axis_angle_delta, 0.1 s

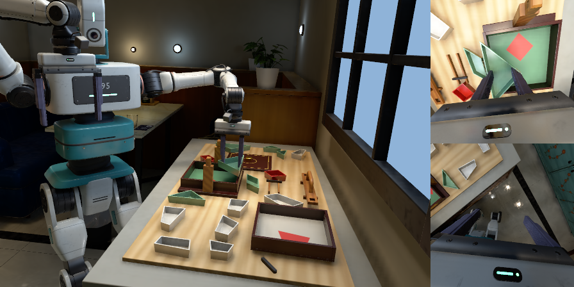R 401 -183 323, 0 0 -100, 0 -100 0, 128. L 417 380 93, 0 1 -100, -74 -67 -1, 52. Base. Camera 1326 -443 519, -75 61 -27, 62 78 4

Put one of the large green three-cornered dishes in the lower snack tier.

right position: 0.0 0.0 0.0
left position: 0.0 -1.4 -0.8; rotation: -0.97 0.14 -0.19 0.5; gripper: 6.1
base: 0.0 0.0 0.0
